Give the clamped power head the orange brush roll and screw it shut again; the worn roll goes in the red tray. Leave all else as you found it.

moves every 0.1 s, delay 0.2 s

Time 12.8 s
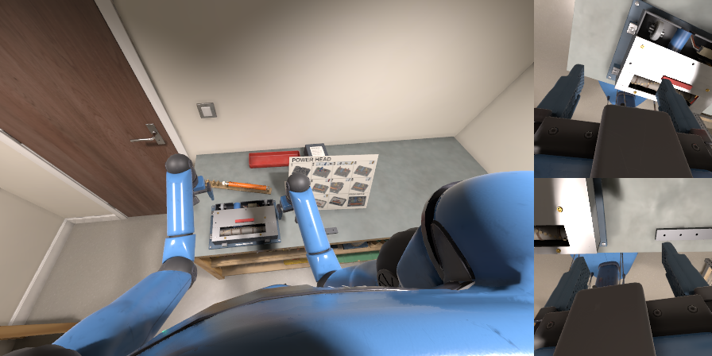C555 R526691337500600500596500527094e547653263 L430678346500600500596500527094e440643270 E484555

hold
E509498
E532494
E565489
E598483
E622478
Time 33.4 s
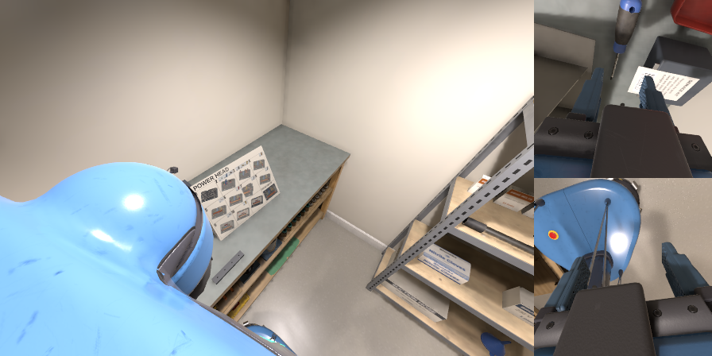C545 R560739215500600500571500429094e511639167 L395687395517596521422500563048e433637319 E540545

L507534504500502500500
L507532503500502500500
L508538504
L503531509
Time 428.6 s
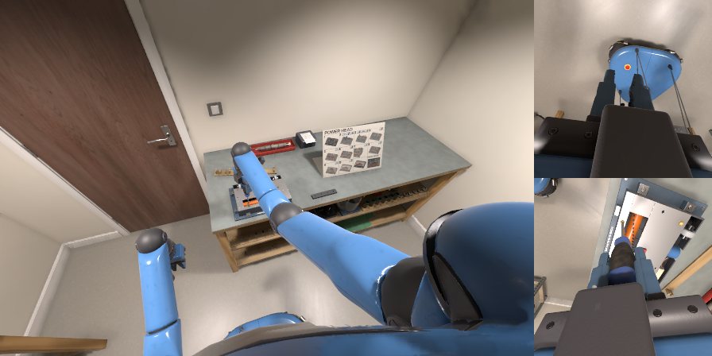C549 R476680388500600501440500580030e515623318 L417693306500600500596500528022e443655234 E484549

R500502501500558500500
R500502501500558500500
R501502500500558500500
R501502500500558501500
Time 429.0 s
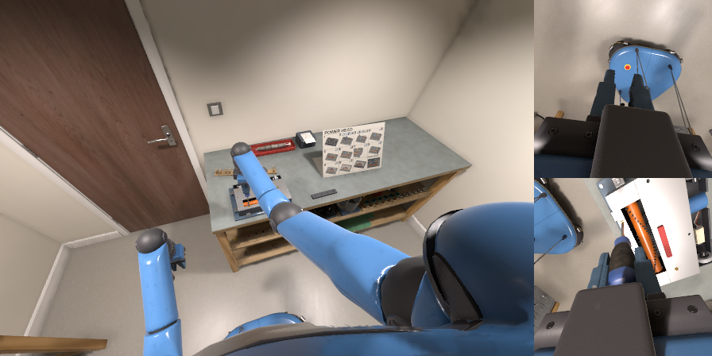C549 R476680388501600500521500598030e514623318 L417693306500600500596500527022e443655234 E484549

R501502500500557501500
R501502500500557500500
R501502500500558500500
R501502500500558500500
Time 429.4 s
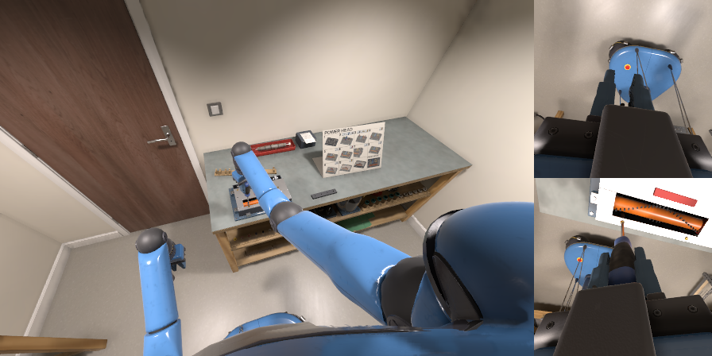C549 R476680388500600500588500548030e514623319 L417693306500600500596500527022e443655234 E484549

R501502500500558500500
R501502500500558500500
R501502500500558500500
R501502499500557500500
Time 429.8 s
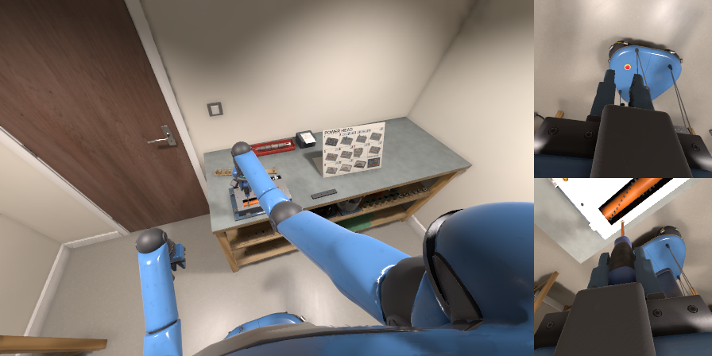C549 R476680388500600500593499463030e515623319 L417693306500600500596500528022e443655234 E484549

R501502499500557501500
R501501499500558500500
R500501499500558500500
R500501499500557500500
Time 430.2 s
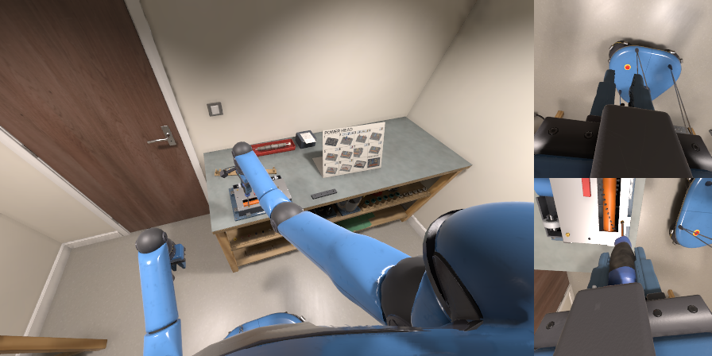C549 R476680388500600500532500405030e515623318 L417693306500600500596500527022e443655233 E484549

R500501500500557500500
R500501500500557500500
R500501499500553500500
R500501499500533500500
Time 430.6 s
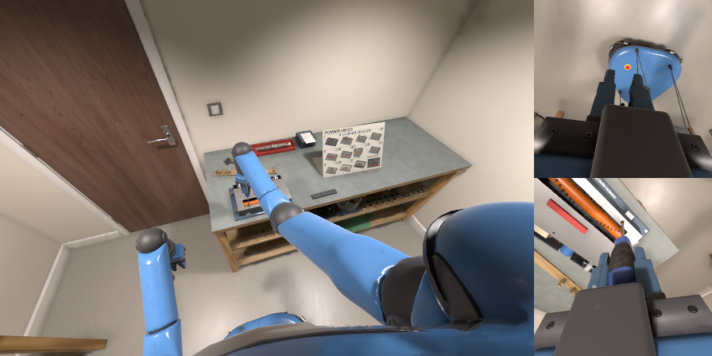C549 R476680388500600500448500415030e515623318 L417693306500600500596500527022e443655234 E484549

R500501500500512500500
hold
hold
R500497500500496500500
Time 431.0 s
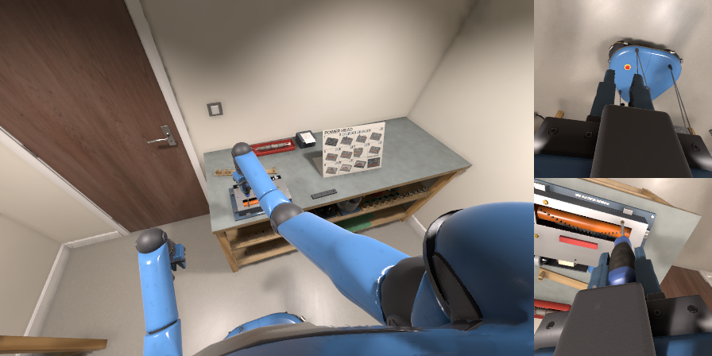C549 R476680388500600500425500434030e515623318 L417693306500600500596500528022e443655233 E484549

R500494500500490500500
R501494500500472500500
R501497500500453500500
R500499500500445500500
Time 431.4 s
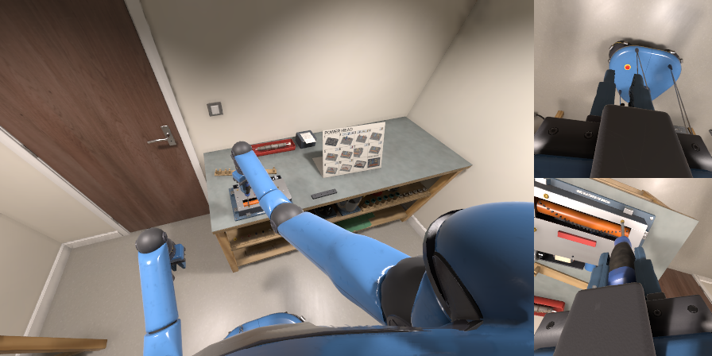C549 R476678388500600500441500420030e515624317 L417693306500600500596500527022e443655233 E484549

R500499500500445500500
R500499500500444500500
R500499500500444500500
R500500500500444500500
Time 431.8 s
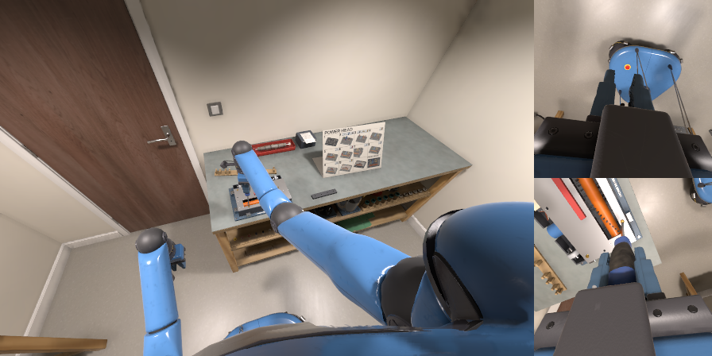C549 R476678388500600500521500402030e515623318 L417693306500600500596500528022e443655233 E484549

R500500500500444500500
R500499500500444500500
R500499500500443499500
R499499500500444499500
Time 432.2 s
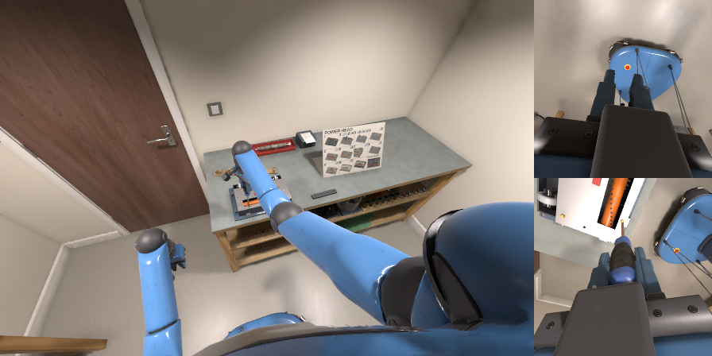C549 R476678388500600500588500452030e515623318 L417693306500600500596500528022e443655233 E484549

R499499500500444500500
R500499500500444500500
R500500500500444500500
R500500499500444500500
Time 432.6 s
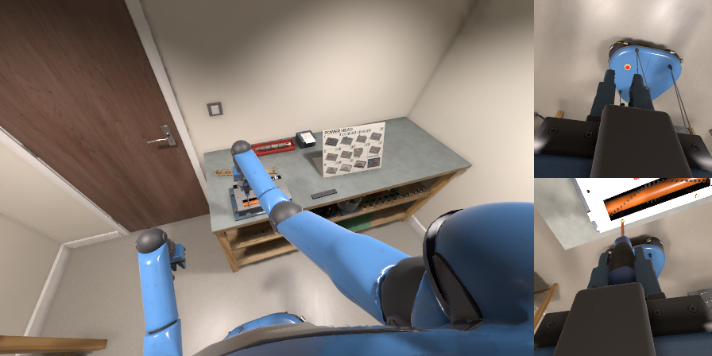C549 R476678388500600500594500535030e515623318 L417693306500600500596500527022e443655233 E484549

R500499499500443500500
R500499499500443499500
R500499500500444499500
R500500499500444500500
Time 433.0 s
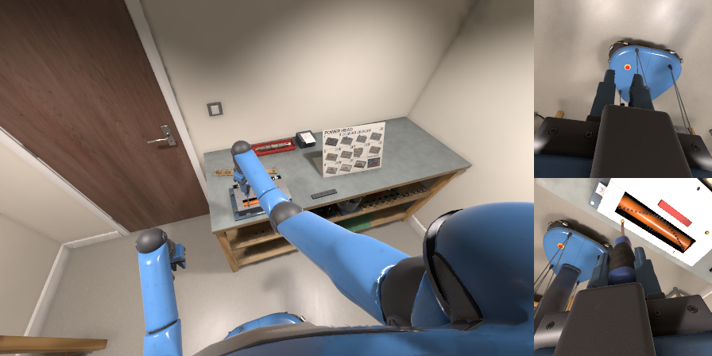C549 R476678388501600500534500594030e514623318 L417693306500600500596500527022e443655233 E484549

R500499499500444500500
R500499499500444500500
R500500500500448500500
R501504500500467500500
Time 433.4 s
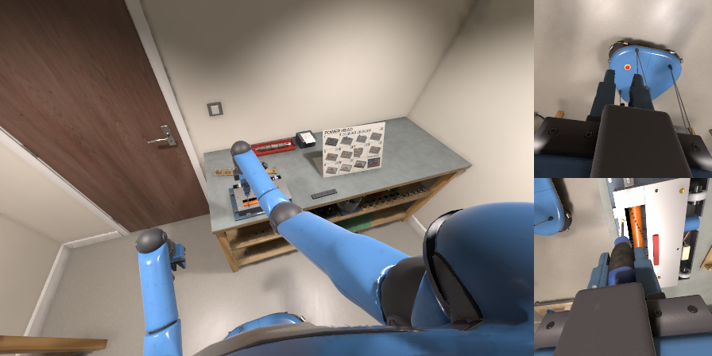C549 R476678388501600500452500587030e515623318 L417693306500600500596500527022e443655233 E484549

R501507500500492500500
R500505500500523500500
R500502500500546500500
R500502500500555500500
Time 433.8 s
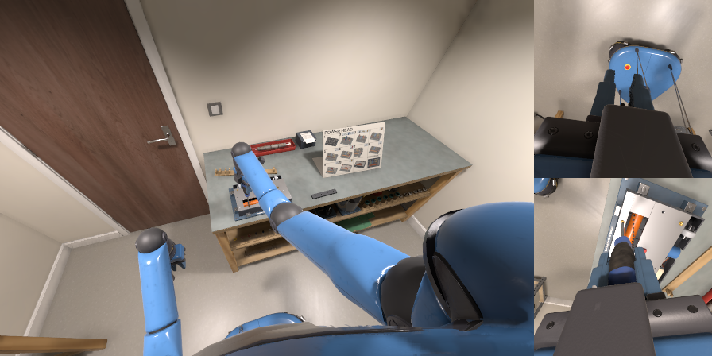C549 R476680388500600500440500580030e515623318 L417693306500600500596500528022e443655233 E484549

R500502500500557500500
R500502500500558500500
R500502500500558500500
R500502500500558500500
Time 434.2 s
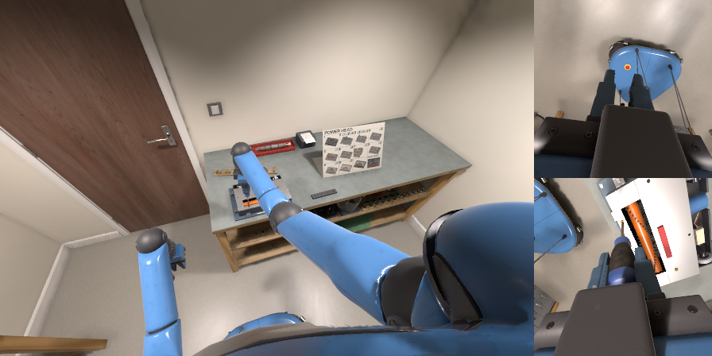C549 R476680388501600500520500598030e514623318 L417693306500600500596500527022e443655233 E484549

R501502500500558500500
R501502500500558500500
R501502500500558500500
R501502500500558500500
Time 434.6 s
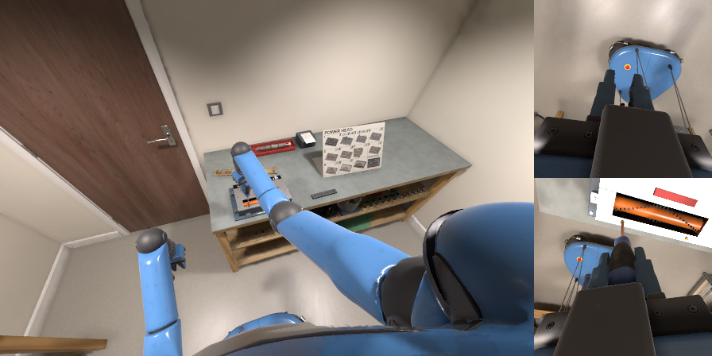C549 R476680388501600500588500548030e514622319 L417693306500600500596500527022e443655234 E484549

R501502500500558500500
R501502499500558500500
R501502499500558500500
R501502499500558500500
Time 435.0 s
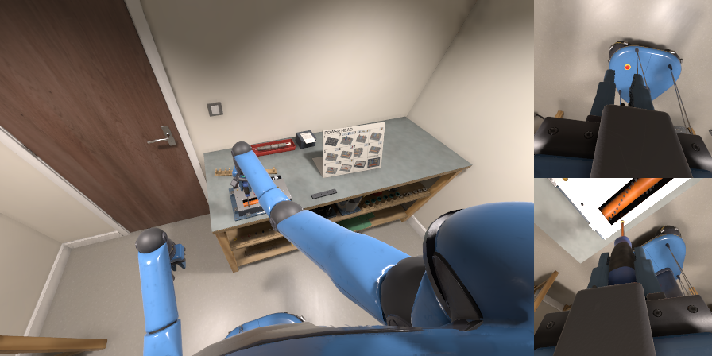C549 R476680388500600499593500463030e515622319 L417693306500600500596500527022e443655233 E484549

R501502499500557500500
R500501499500557500500
R500501499500558500500
R500501499500558500500
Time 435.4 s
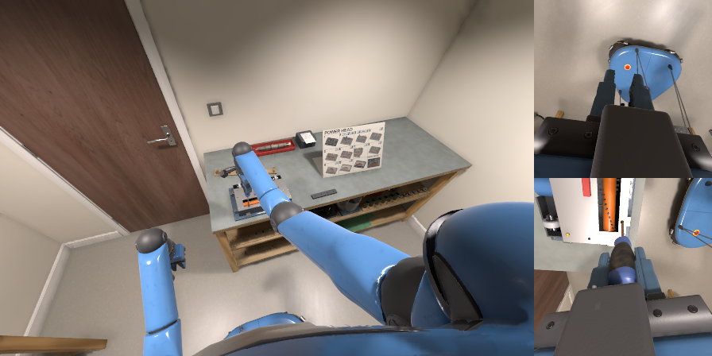C549 R476680388500600500532500405030e515623318 L417693306500600500596500528022e443655233 E484549

R500501499500557500500
R500501499500557500500
R500501499500554500500
R500501500500533500500
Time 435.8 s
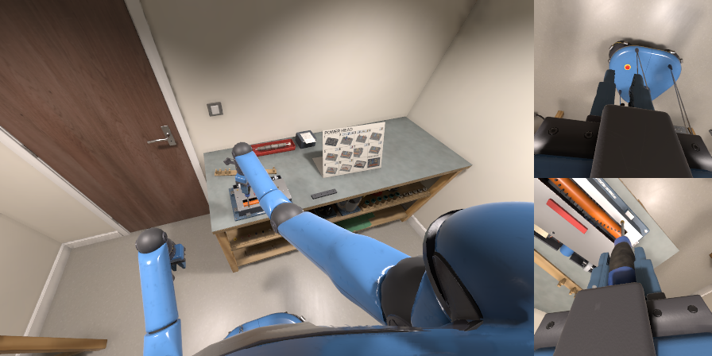C549 R476680388500600500448500415030e515624318 L417693306500600500596500528022e443655233 E484549

R500501500500511500500
hold
hold
R500497500500497500500
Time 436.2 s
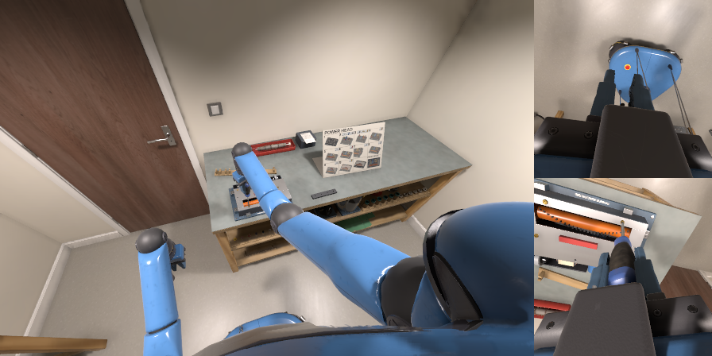C549 R476680388500600500425500434030e515624318 L417693306500600500596500527022e443655233 E484549

R500494500500490500500
R500494500500472500500
R500497500500453500500
R501499500500445500500
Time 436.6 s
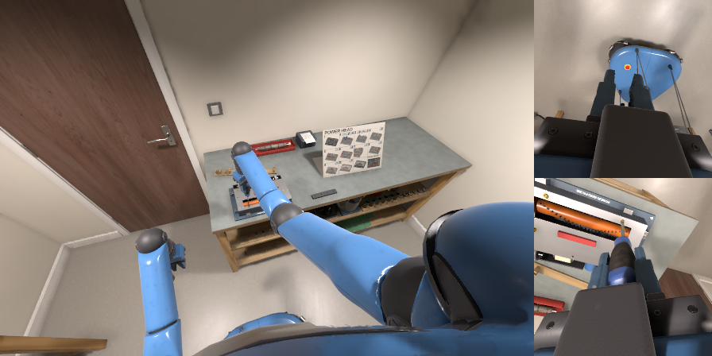C549 R476678388500600500440500420030e515624317 L417693306500600500596500528022e443655233 E484549

R501499500500444500500
R500499500500444500500
R500499501500444500500
R500499501500444500500
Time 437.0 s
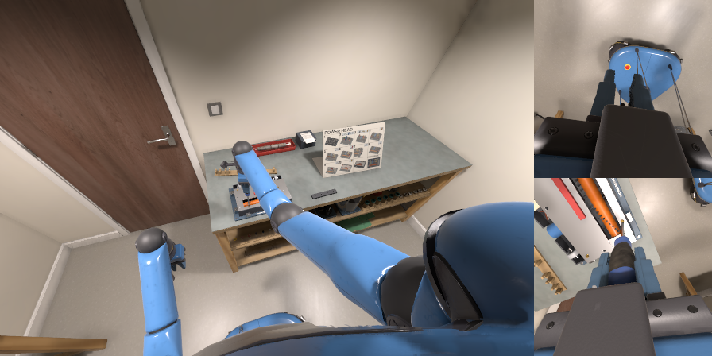C549 R476678388499600500521500402030e515623318 L417693306500600500596500527022e443655233 E484549

R500499500500444500500
R499500499500444499500
R499500499500443499500
R500499500500443500500
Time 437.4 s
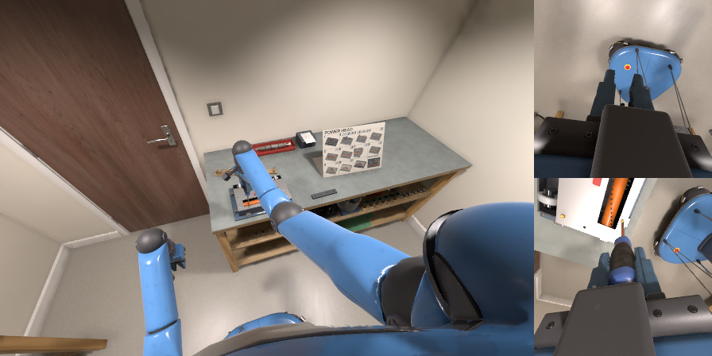C549 R476678388500600499587500452030e515623318 L417693306500600500596500527022e443655233 E484549

R500499500500444500500
R500499500500444500500
R500499500500444500500
R500499500500444500500
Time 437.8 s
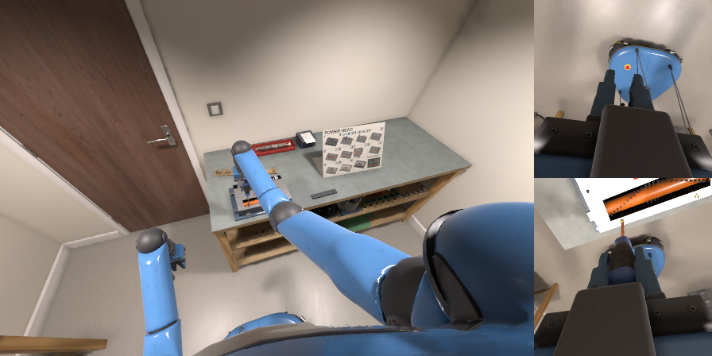C549 R476678388500600500594500535030e515623318 L417693306500600500596500527022e443655233 E484549

R500500499500444500500
R500500499500444499500
R500499499500444499500
R499499499500444500500
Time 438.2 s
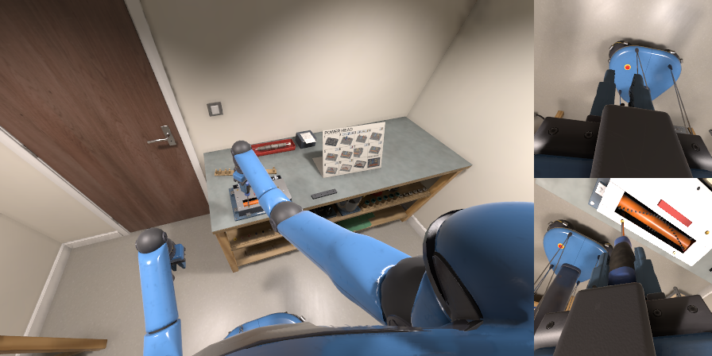C549 R476678388501600500535500594030e515623318 L417693306500600500596500528022e443655233 E484549

R500500499500444500500
R500499500500444500500
R500500500500447500500
R501504500500467500500
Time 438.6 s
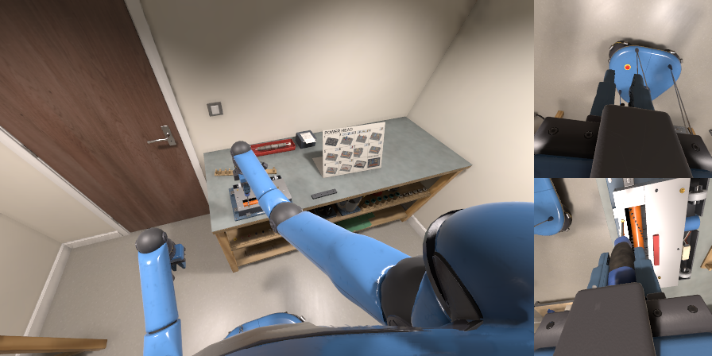C549 R476678388501600500452500588030e515623318 L417693306500600500596500527022e443655233 E484549

R501507499500493500500
R500505500500522500500
R500502500500545500500
R500502500500556500500
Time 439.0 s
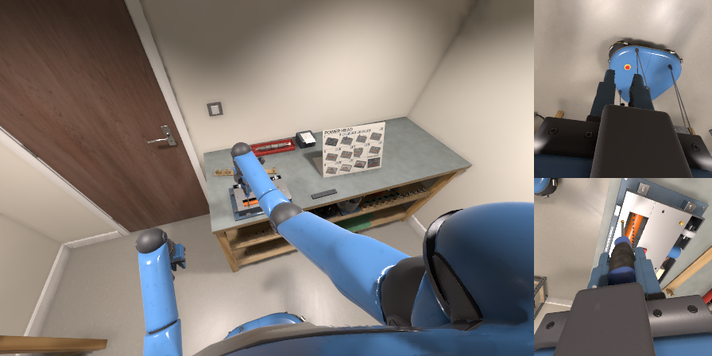C549 R476680388501600500440500580030e515623318 L417693306500600500596500528022e443655233 E484549

R500502500500558500500
R500502500500558500500
R500502500500557500500
R501502500500558500500
